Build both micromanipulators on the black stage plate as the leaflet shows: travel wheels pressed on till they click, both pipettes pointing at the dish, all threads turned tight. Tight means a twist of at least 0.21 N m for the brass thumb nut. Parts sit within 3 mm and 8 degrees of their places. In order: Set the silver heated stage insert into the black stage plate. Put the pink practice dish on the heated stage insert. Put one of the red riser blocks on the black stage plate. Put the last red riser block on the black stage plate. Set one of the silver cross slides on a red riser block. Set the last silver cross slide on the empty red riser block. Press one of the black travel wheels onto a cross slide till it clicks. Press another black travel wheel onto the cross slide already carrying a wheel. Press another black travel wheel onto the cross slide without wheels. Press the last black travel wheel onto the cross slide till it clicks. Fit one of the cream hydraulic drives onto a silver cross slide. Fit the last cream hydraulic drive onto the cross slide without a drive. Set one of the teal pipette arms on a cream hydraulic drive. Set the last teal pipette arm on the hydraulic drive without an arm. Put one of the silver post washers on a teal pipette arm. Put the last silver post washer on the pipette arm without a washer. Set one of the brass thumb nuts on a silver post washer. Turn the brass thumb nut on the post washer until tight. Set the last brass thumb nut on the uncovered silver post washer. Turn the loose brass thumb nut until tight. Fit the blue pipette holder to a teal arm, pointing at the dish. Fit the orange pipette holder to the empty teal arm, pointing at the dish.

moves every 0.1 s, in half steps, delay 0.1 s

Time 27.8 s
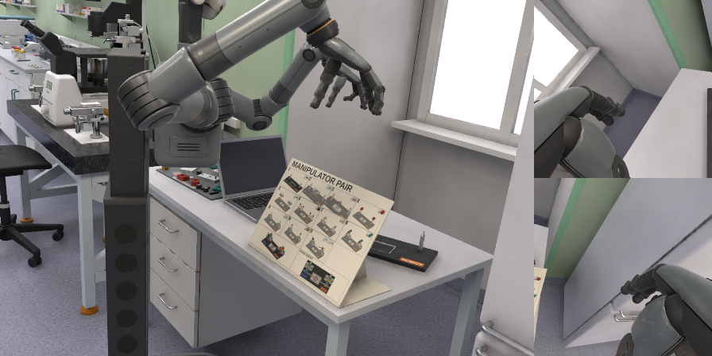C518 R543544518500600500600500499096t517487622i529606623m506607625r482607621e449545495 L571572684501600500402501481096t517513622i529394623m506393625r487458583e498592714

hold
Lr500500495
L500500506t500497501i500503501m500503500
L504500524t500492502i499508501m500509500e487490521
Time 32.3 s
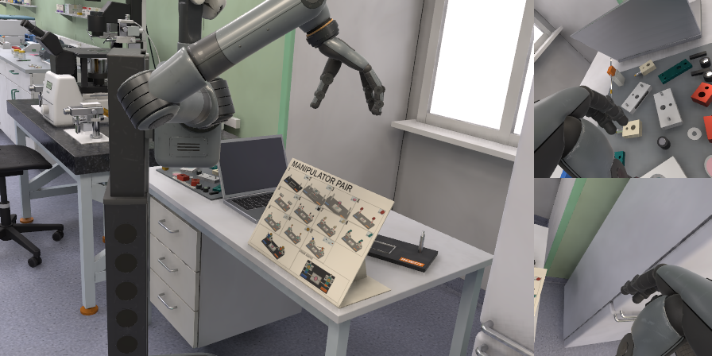C518 R543544518500600500600500499096t517487622i529606623m506607625r482607621e449545495 L431639801500600500403500524069t517496623i527411625m506411624r487460567e407596723

L504446504500472500500
L511424509500454500500
L520412514500440500500
L531414523500434500500
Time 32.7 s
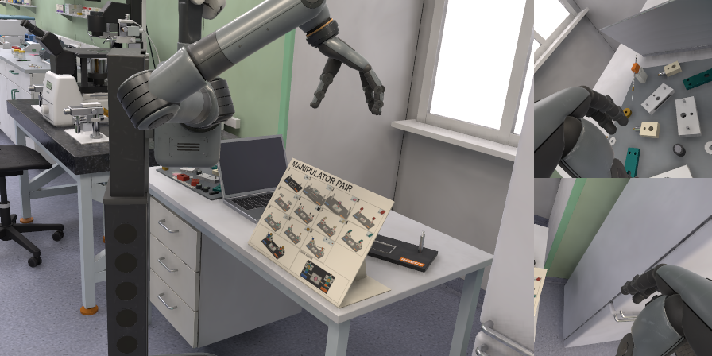C518 R543544518500600500600500499096t517487622i529606623m506607625r482607621e449545495 L433625803500600500400500493069t517496623i527411625m506411624r487460567e404597720

L541426527500430500500
L549438530500428500500
L553450529500428500500
L556460529500428500500
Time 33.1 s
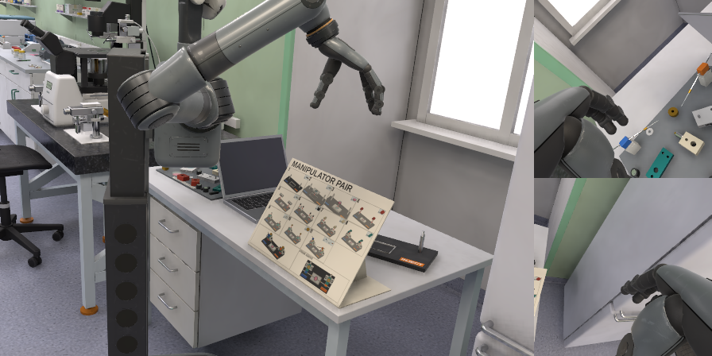C518 R543544518500600500600500499096t517487622i529606623m506607625r482607621e449545495 L443610809500600500418500443069t517496623i527411625m506411624r487460567e404599719

L559474526501428499500
L551498520503430500500
L535524513501432501500
L507548504500430500500e507528482
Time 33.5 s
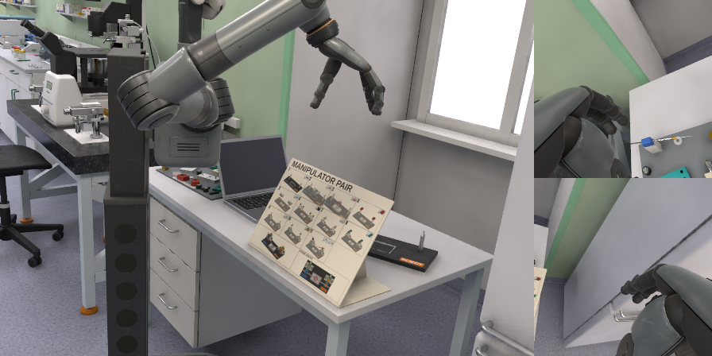C518 R543544518500600500600500499096t517487622i529606623m506607625r482607621e449545495 L454610814500600501464501407069t517496623i527411625m506411624r487460567e409602720

L483562494500428500500
L469564488500428500500
L468562487500428500500
L465564490500426500500
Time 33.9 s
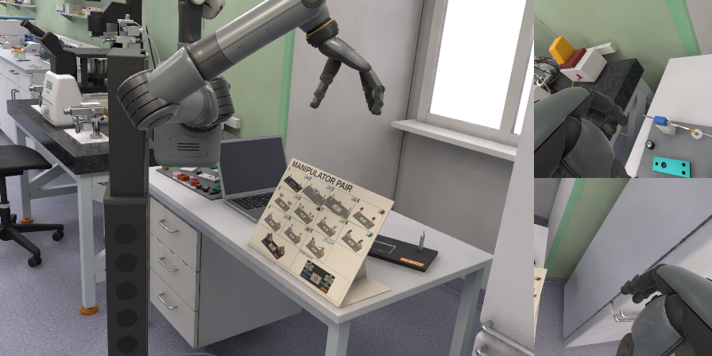C518 R543544518500600500600500499096t517487622i529606623m506607625r482607621e449545495 L447624811501600501517501402069t517496623i527411625m506411624r487460567e410609714

L465564490500428500500
L462566490499428501500
L458570488499426501500
L458576488499426501500e533520496
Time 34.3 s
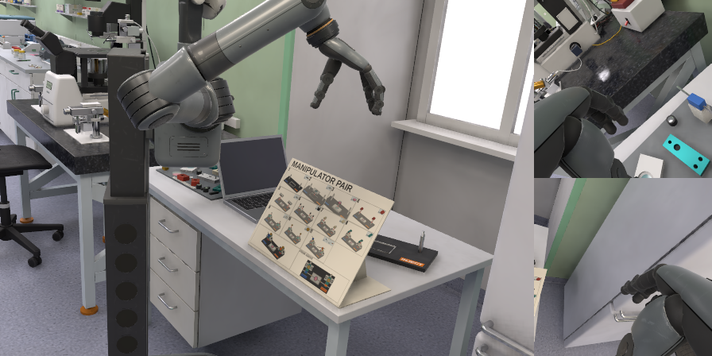C518 R543544518500600500600500499096t517487622i529606623m506607625r482607621e449545495 L439638809501600501566500425069t517496623i527411625m506411624r487460567e417616711

L458580488499428501500
L456586490499432501500
L463590491499438501500
L475578494500452500500
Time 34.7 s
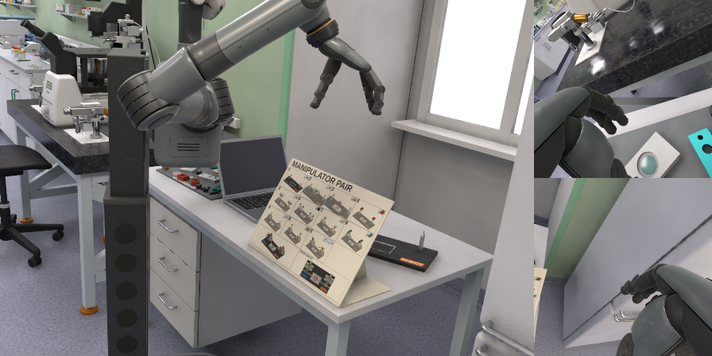C518 R543544518500600500600500499096t517487622i529606623m506607625r482607621e449545495 L431654807500600500592500461069t517496623i527411625m506411624r487460567e426619712

L486558497500468500500
R499500499 L494530497500484500500
L499508499
hold
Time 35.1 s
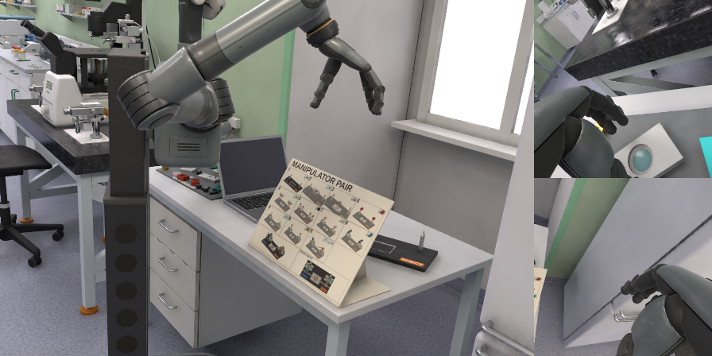C518 R543544518500600500600500499096t517487622i529606623m506607625r482607621e449545495 L429662807500600500597500475069t517496623i527411625m506411624r487460567e430620712

R500500500 L497500500
L499502501
L500512500499500501500
L500522500497500503500
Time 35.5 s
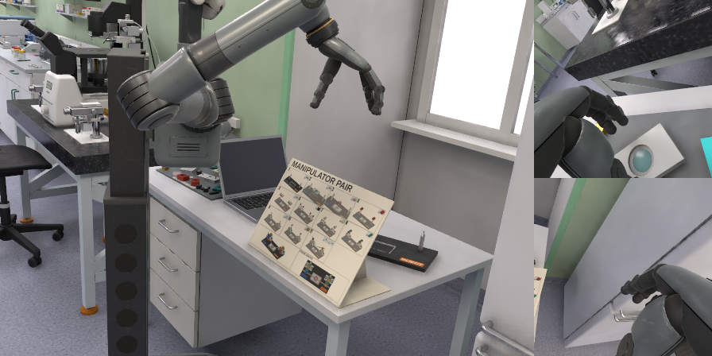C518 R543544518500600500600500499096t517487622i529606623m506607625r482607621e449545495 L429664807500600500597500475069t517496623i527411625m506411624r487460567e430620713

L500530500
L500530500
L500526500
L500518500
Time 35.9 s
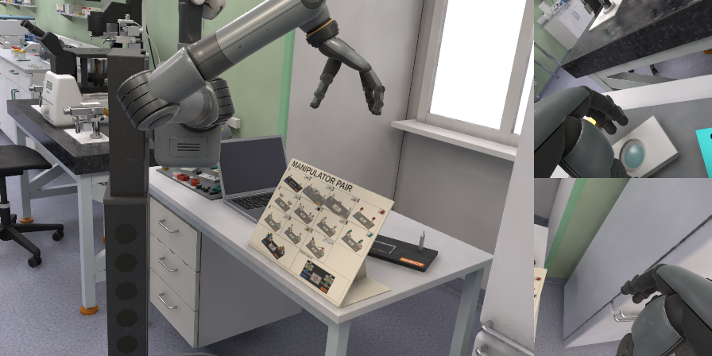C518 R543544518500600500600500499096t517487622i529606623m506607625r482607621e449545495 L429670807499600499597501475069t517496623i527411625m506411624r487460567e431620713

L500508500
hold
hold
L499502499
L501504499
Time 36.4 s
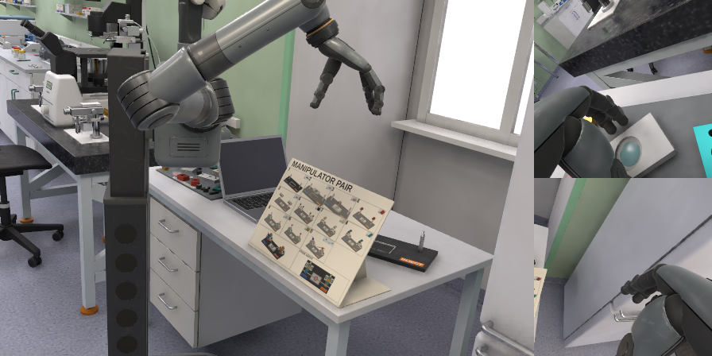C518 R543544518500600500600500499096t517487622i529606623m506607625r482607621e449545495 L429671806499600499597501475069t517496623i527411625m506411624r487460567e432620712

L501506499503500500500
L501508499
L500508497
L500506500
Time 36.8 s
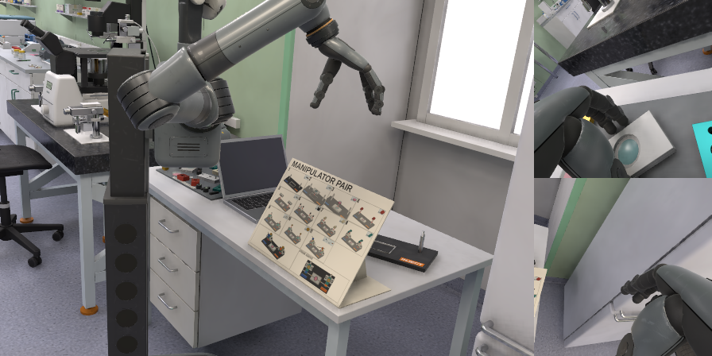C518 R543544518500600500600500499096t517487622i529606623m506607625r482607621e449545495 L429672806499600501597501475069t517496623i527411625m506411624r487460567e432621712

L500500500
hold
hold
hold
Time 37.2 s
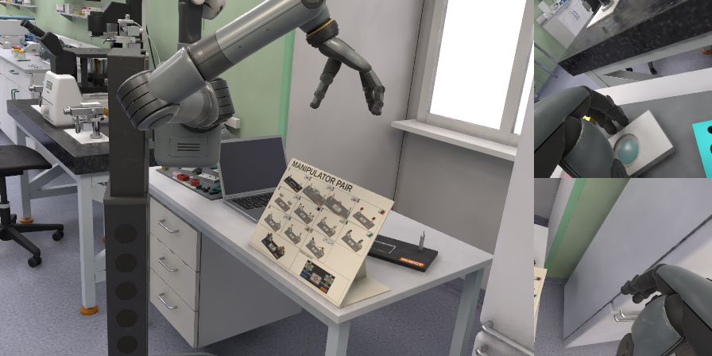C518 R543544518500600500600500499096t517487622i529606623m506607625r482607621e449545495 L429672806499600500597501475069t517496623i527411625m506411624r487460567e432621712

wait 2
Lt500495500i500505500m500504500
Lt500490500i499510500m500510500
L500498500t500497500i500502500m500502500
Lt501480499i499509500m500509499r500500498
Lt502465493i499517498m500516497r500500497
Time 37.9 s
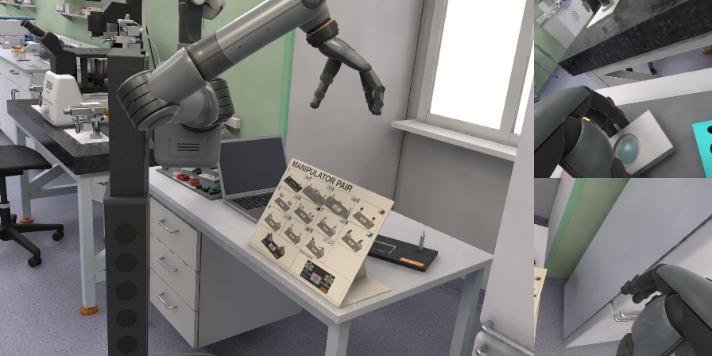C518 R543544518500600500600500499096t517487622i529606623m506607625r482607621e449545495 L429672806499600500597501475054t517488624i527417625m506417624r487460567e432621712

Lt503458488i498522497m500520495r500500497
Lt503461488r500500497
Li498522496m500521495r500500497
Lt504466491i498519497m500518496r500500497
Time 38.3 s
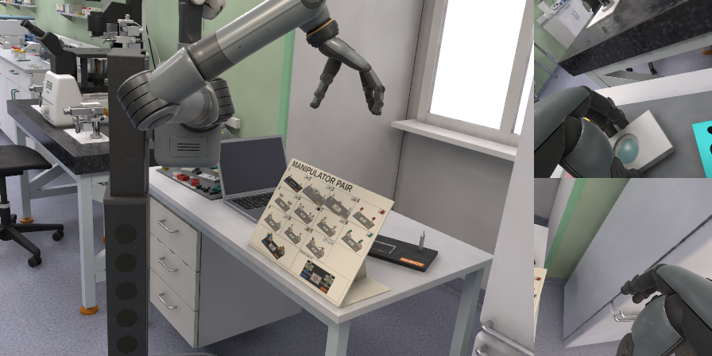C518 R543544518500600500600500499096t517487622i529606623m506607625r482607621e449545495 L429672806499600500597501475050t516485624i527419625m506418624r487459562e432621712

Lt503471494i499517498m500516497r500500497
Lt503477495i499514498m500513497r500500497
Lt502482497i499511499m500510498
Lt502486498i499509499m500508499r500499498
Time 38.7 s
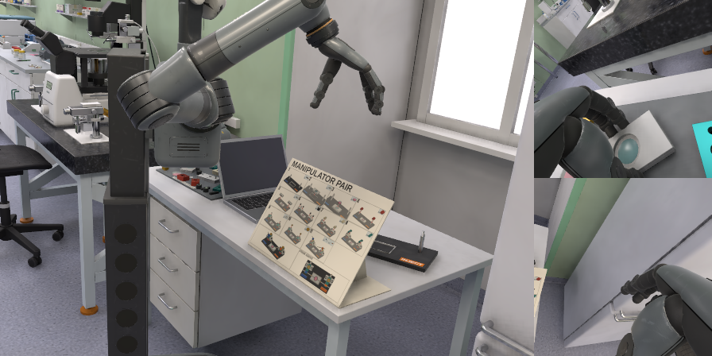C518 R543544518500600500600500499096t517487622i529606623m506607625r482607621e449545495 L429672806499600500597501475050t517486624i527419625m506419624r487459559e432621712

L500494500500502500500t502487498i499508499r500499498
L501470499500510500500t502484498i499509499
L504442499500522500500t502479497i499511499m500510498r500499499
L507410496499542499500t502475495i499513498m500512497
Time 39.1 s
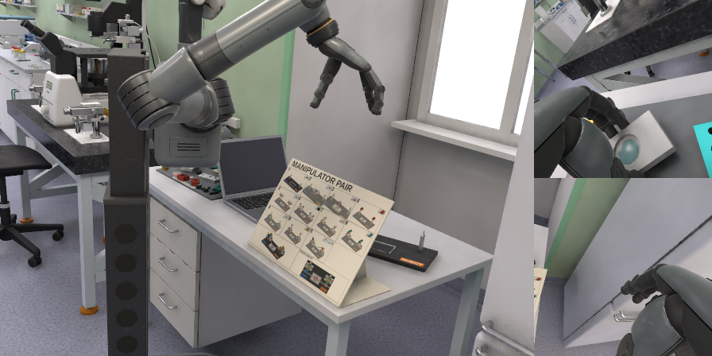C518 R543544518500600500600500499096t517487622i529606623m506607625r482607621e449545495 L430663806499600500593501463051t517486624i527419625m506419625r487458557e429621710

L510392490499558499500
L519388485500568500500r500499500e430490474
L527396479500574500500e431484475
L534404475499576499500e439482478
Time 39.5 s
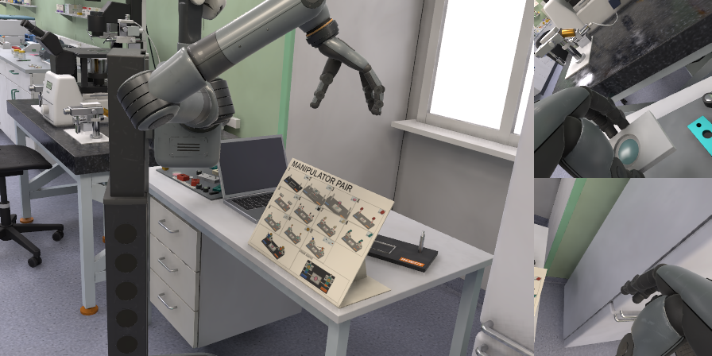C518 R543544518500600500600500499096t517487622i529606623m506607625r482607621e449545495 L433643803499600501568501427050t517486623i527419624m506419624r486457557e415619705

L539414471499576499500t502476496i499512499e448480481
L544424468499576499500e454480484
L547432465499576499500t502478496m500511498e459480487
L551440464499578499500e466480491
